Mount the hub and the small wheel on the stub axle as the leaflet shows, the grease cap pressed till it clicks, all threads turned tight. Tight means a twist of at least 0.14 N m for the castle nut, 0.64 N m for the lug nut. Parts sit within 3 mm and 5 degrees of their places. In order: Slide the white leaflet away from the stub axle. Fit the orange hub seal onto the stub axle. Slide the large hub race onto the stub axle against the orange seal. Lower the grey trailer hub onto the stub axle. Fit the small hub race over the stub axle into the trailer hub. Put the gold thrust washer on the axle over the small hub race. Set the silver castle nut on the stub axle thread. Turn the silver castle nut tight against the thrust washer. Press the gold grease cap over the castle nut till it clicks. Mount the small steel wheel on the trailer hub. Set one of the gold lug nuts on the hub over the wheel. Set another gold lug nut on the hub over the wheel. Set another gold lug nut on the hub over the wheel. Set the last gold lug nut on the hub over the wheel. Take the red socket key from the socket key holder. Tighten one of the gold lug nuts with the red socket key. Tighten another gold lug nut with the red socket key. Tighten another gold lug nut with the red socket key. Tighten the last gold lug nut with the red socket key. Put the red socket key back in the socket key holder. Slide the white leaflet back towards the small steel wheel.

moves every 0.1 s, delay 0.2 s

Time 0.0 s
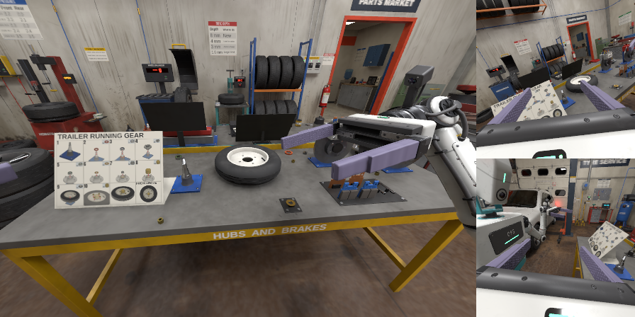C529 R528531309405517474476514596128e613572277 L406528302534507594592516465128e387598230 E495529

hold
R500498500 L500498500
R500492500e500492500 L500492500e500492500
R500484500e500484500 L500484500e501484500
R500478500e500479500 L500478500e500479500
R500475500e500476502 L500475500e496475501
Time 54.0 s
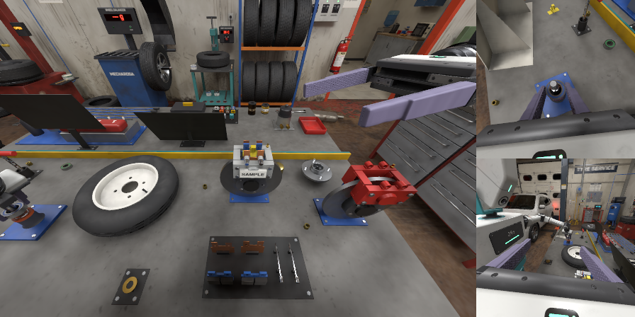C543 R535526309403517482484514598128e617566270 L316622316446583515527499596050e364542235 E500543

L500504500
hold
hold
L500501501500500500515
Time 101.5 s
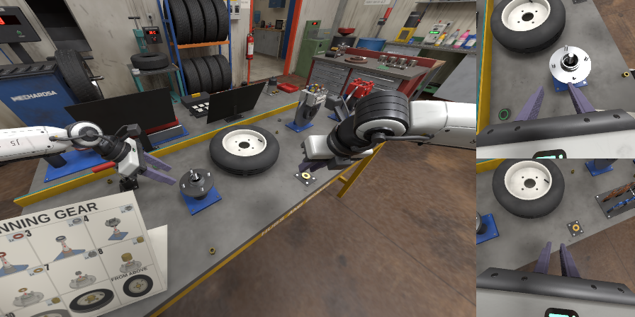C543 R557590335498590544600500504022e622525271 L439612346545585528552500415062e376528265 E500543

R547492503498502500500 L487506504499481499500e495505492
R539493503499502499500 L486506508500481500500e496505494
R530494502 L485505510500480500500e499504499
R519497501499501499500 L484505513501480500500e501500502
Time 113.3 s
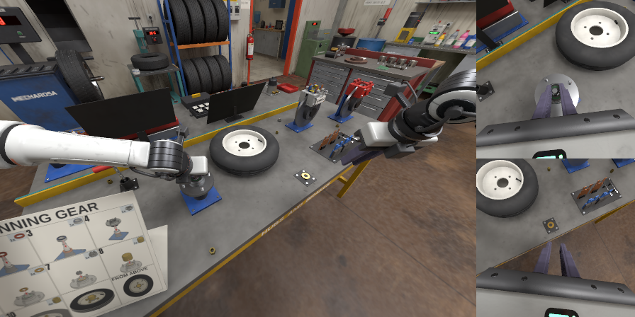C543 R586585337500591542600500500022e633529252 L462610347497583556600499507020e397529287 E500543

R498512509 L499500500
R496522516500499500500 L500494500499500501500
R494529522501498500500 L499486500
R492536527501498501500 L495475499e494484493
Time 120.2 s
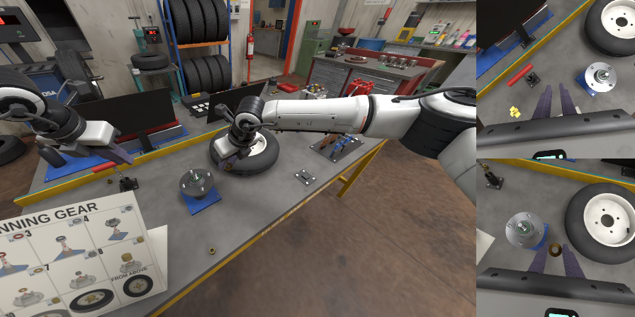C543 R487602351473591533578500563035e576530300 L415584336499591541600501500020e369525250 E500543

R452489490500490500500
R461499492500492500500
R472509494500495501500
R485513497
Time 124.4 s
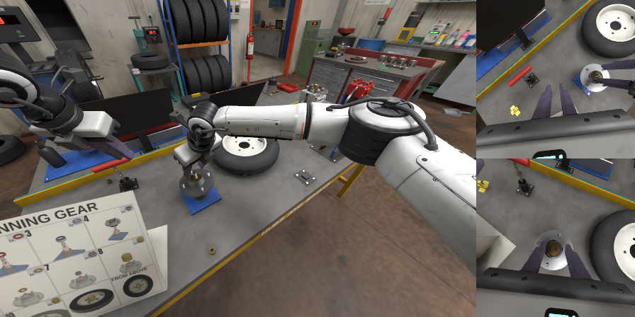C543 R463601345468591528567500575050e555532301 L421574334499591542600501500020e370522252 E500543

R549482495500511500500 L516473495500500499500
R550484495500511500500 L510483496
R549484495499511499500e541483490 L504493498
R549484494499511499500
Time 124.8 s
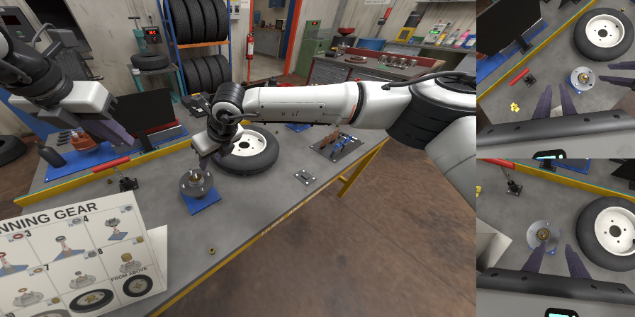C543 R480593343472590533576500565050e568526300 L427563332500591542600500500020e372516254 E500543

R549484494500511499500
R550484495500511500500
R550484495499511500500
R550484494499510499500
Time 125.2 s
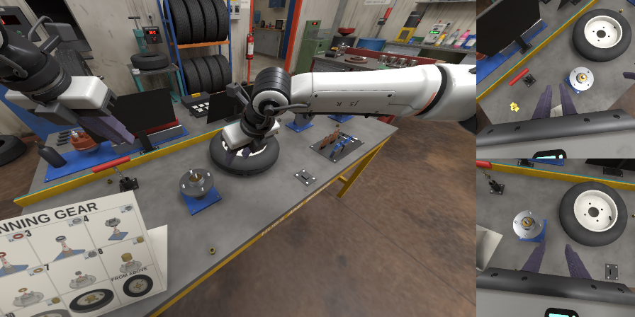C543 R502585341478590537586500552050e586519295 L428562332500591542600500500020e373515255 E500543

R549484494499510499500e534491477
R549484494499511499500
R550484494500511499500
R550484494500511500500
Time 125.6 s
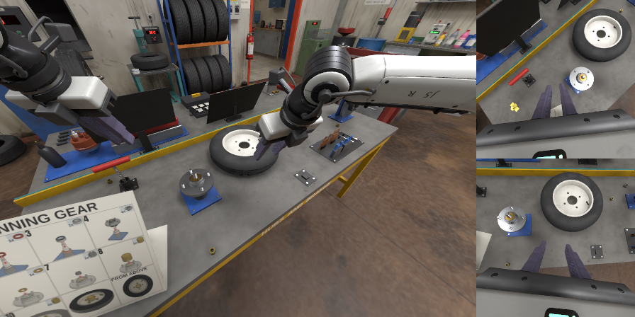C543 R527577338485590540594500535050e606516283 L428562332500591542600500500020e373515255 E500543

R549484494499511500500
R549484494499511499500
R549484494500511499500e522500472
R549484495500511499500e520501472
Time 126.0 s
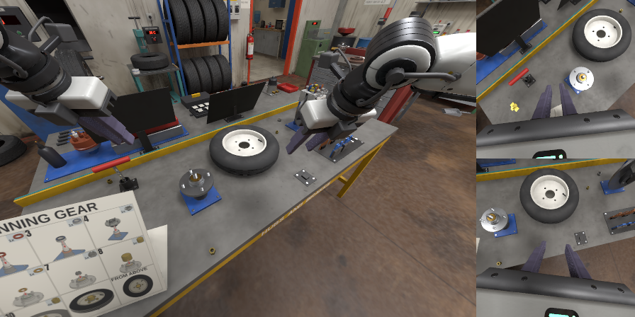C543 R549570335492591542598500519050e620517270 L428562332500591542600500500020e373515255 E500543

R546485494499510499500e517503475
R539487495499508499500
R528491497500506499500
R517495498500504500500
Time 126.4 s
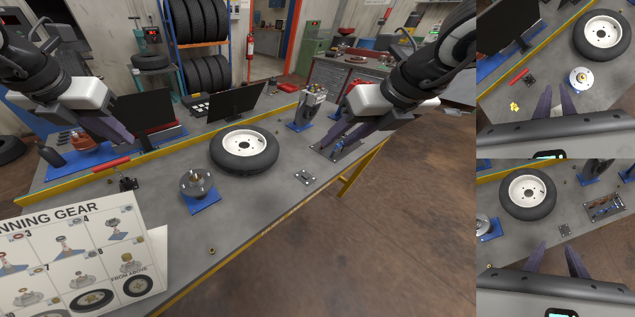C543 R567564333498591542600500506050e626517261 L428562332500591542600500500020e373515255 E500543

R508498499500502500500
R502499500
hold
hold
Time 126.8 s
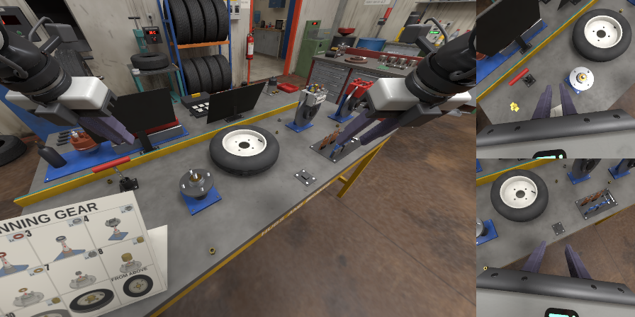C543 R573562332500591542600500501050e629519256 L428562332500591542600500500020e373515255 E500543

hold
hold
B500500498
B500500491
B501500481
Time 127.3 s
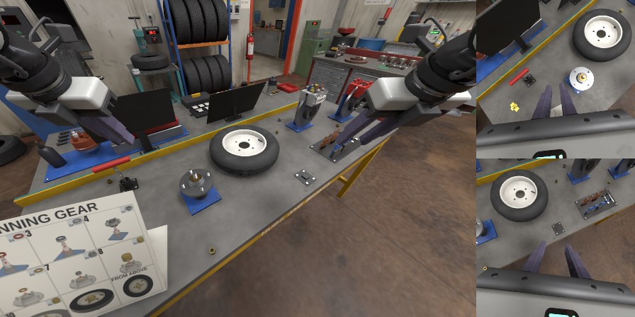C543 R573562332500591542600500501050e629519257 L428562332500591542600500500020e373515254 E500543

B502500472
L501500501 B502500463
R501500500 B502500454
B502500446
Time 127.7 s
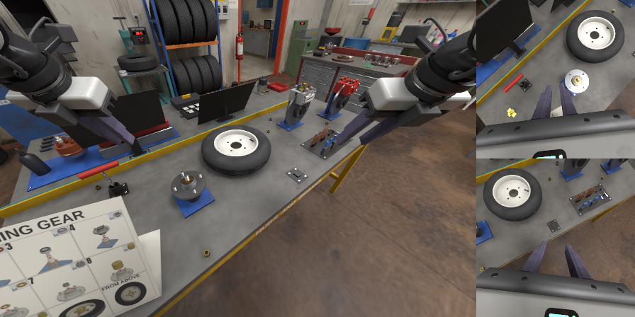C543 R573562332500591542600500501050e628519258 L428562332500591542600500500020e373515253 E500543

L501499500 B503500440
B503500434
R501501500 B503500429
L501500500 B504499425
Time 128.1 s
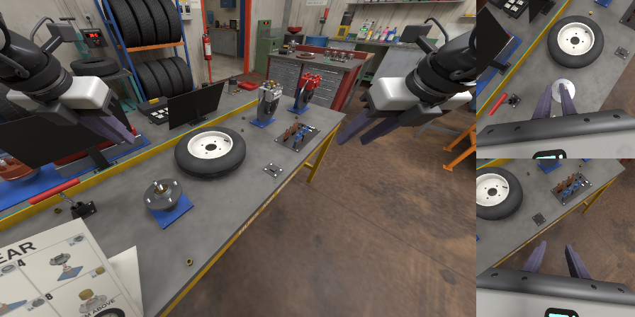C543 R574562332500591542600500501050e628519259 L428562332500591542600500500020e372515251 E500543

B504499423
R500500500 B504500421
B503500421
B503500423
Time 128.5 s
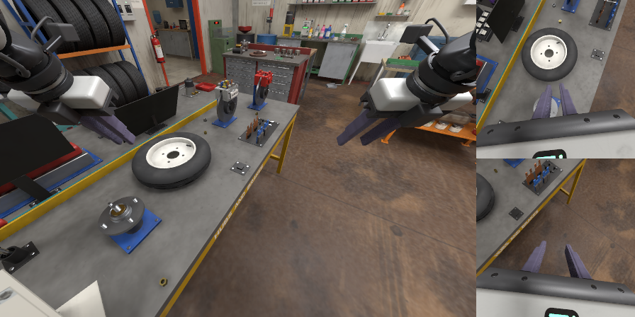C543 R574562332500591542600500501050e629519256 L429562332500591542600500500020e373515255 E500543

B503500425
B504500428
B504500433
B503500439
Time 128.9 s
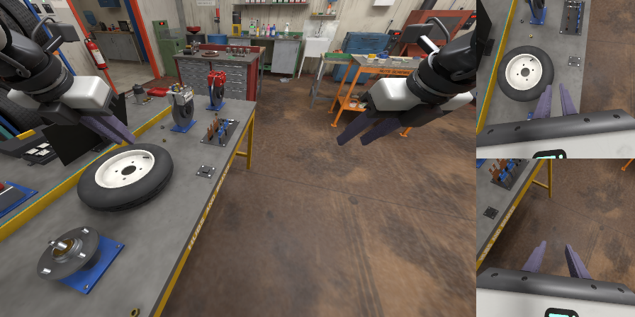C543 R574562332500591543600500501050e628519259 L429562332500591542600500500020e372515251 E500543

B502499446
L499500499 B502499453
B502500462
R499500501 B501500471
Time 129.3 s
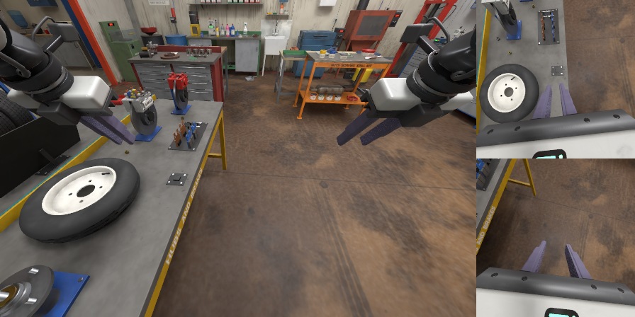C543 R574562332500590543600500501050e629519256 L428562332500591542600500500020e373515255 E500543

B501500480
R499500500 B501500489
R499500501 L499500499 B502500497
B506500500
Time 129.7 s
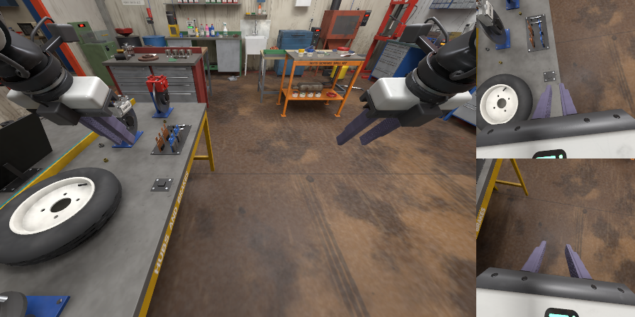C543 R573562332500591543600500501050e629519256 L428562332500591542600500500020e373515255 E500543

B513500500
B521500500
B528500500
R500501501 B534500500
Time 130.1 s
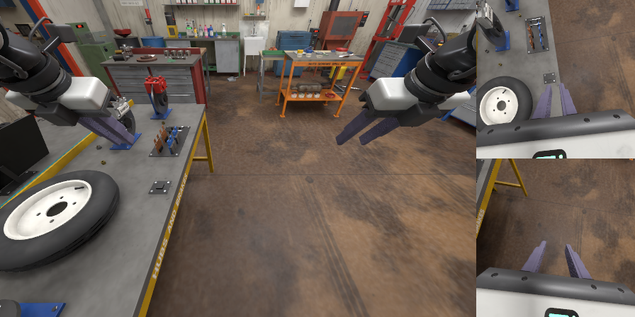C543 R573562332500590543600500501050e629519256 L428562332500591542600500500020e373515254 E500543

B540500500
B546500499
B551500499
B556500500
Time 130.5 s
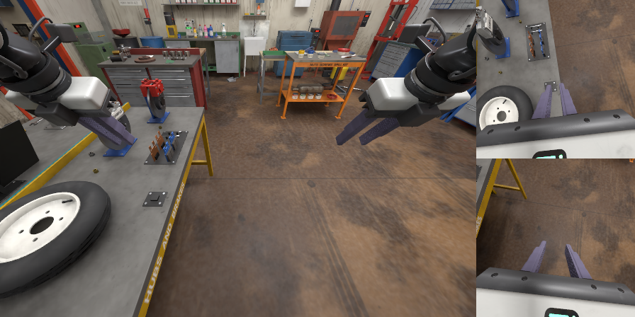C543 R573562332500590543600500501050e629519257 L428562332500591542600500500020e373515255 E500543

B560500500
B563500500
B566500499
B568500499
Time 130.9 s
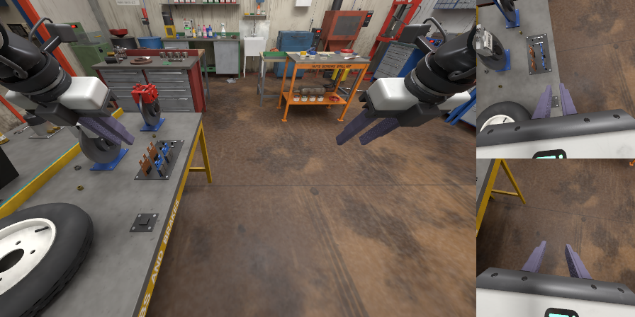C543 R573562332500591542600500501050e629519257 L428562332500591542600500500020e373515255 E500543

L500500501 B569500500
B570500500
B571500499
B570500499
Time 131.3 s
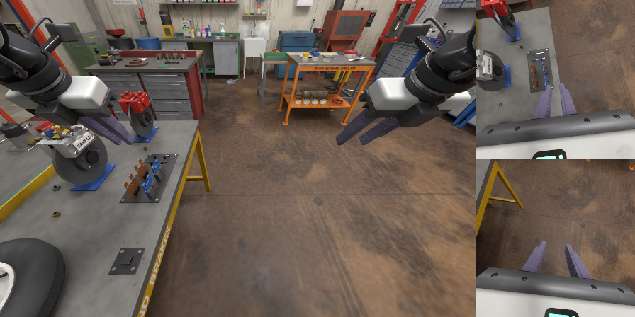C543 R573562332500591542600500501050e629519257 L428562332500591542600500500020e373515255 E500543

B569500500
B566500500
B564500500
B560500499
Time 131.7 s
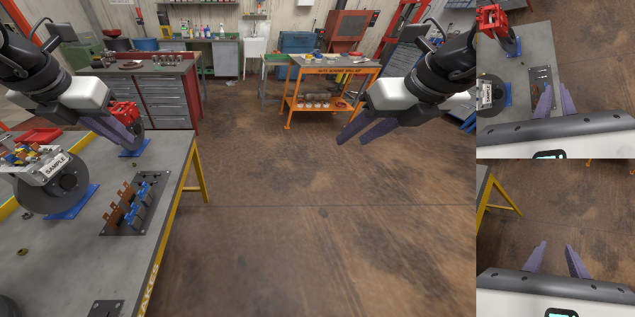C543 R573562332500591542600500501050e629519253 L428562332500591542600500500020e373515251 E500543

B556500499
B552500500
B547500500
B541500500
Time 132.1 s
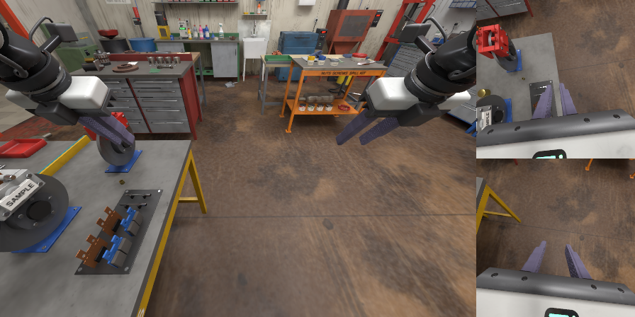C543 R573562332500591542600500501050e629519256 L428562332500591542600500500020e373515254 E500543

B535500500
B529500500
B522500500
B515500500
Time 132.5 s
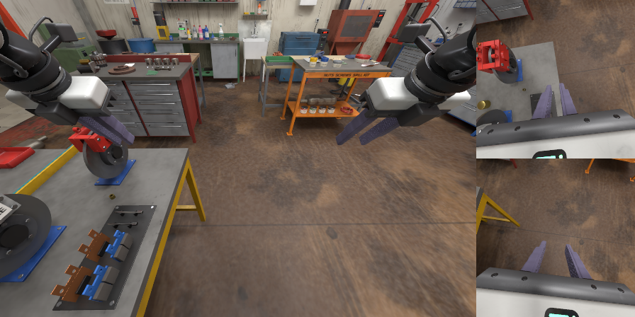C543 R573562332500591542600500501050e629519255 L428562332500591542600500500020e373515253 E500543

B508500500
B503500501
B501500508
B502500518
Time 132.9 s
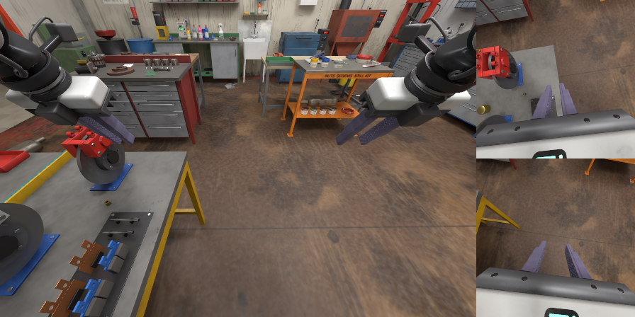C543 R573562332500591542600500501050e629519257 L428562332500591542600500500020e373515255 E500543

B504500528
R499500501 L499501500 B506500537
R499500501 B508500546
L499500500 B509501554
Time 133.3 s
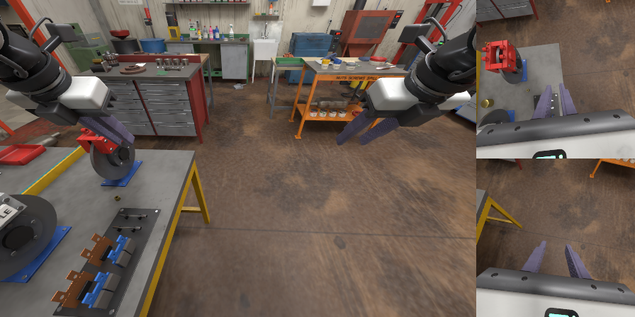C543 R573562332500591542600500501050e630519254 L428562332500591542600500500020e374515256 E500543

R499500500 L499500500 B509501561
R499500500 B510501567
R499500500 L499500499 B510500572
B511500575
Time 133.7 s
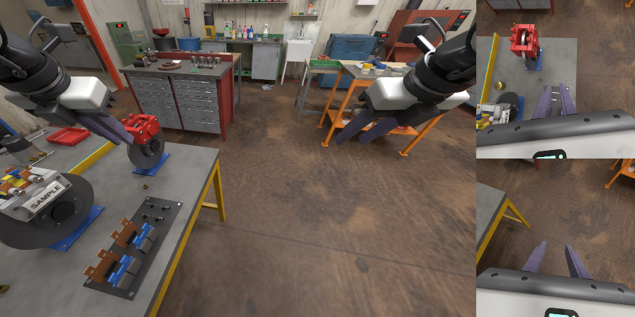C543 R573562332500591542600500501050e629519257 L428562332500591542600500500020e373516254 E500543

B511501578
B512501579
B512501578
B511501576
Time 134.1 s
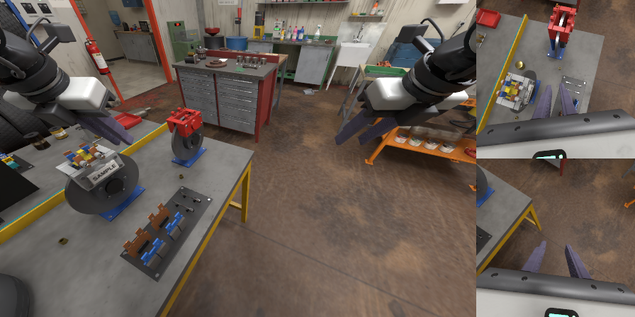C543 R573562333500591542600500501050e630519252 L428562332500591542600500500020e374516257 E500543

B510501574
B510501570
B510500565
B509500559
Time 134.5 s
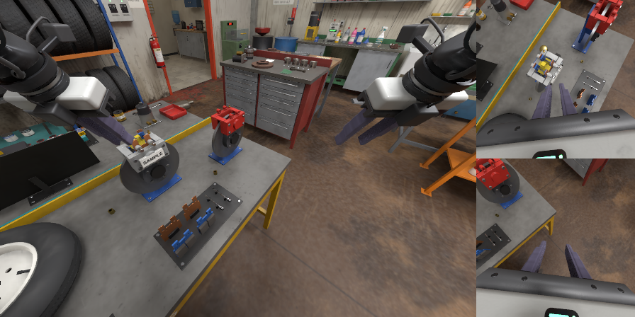C543 R573562333500591542600500501050e630519253 L428562332500591542600500500020e374516257 E500543

B507500551
B506501543
R501499499 L501500500 B505501534
B504500524
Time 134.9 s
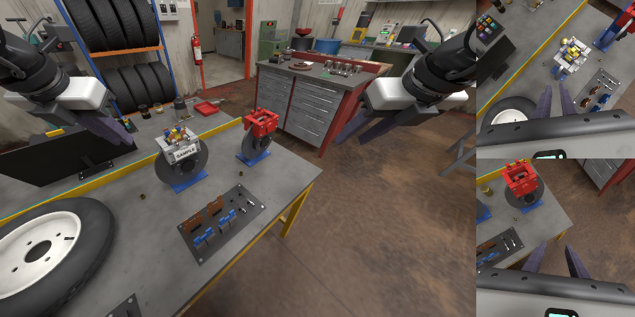C543 R573562332500591542600500501050e630519255 L428562332500591542600500500020e374516256 E500543

B502500515
R502500499 L501499500
hold
hold
